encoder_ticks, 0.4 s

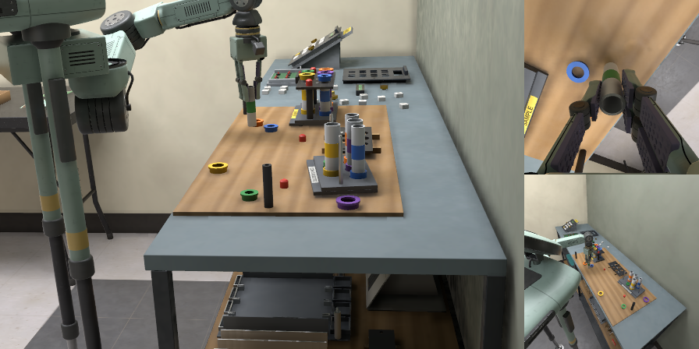R joints -68 109 69 111 65 102 47, 635 61 123, 0 2 -100, -100 9 0, 22. Torso joints 572. Base. Camera -180 -1604 502, 43 85 -31, 89 -46 -5
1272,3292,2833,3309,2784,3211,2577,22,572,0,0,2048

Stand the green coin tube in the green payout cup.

1408,3343,2839,3313,2748,3190,2480,0,572,0,0,2048
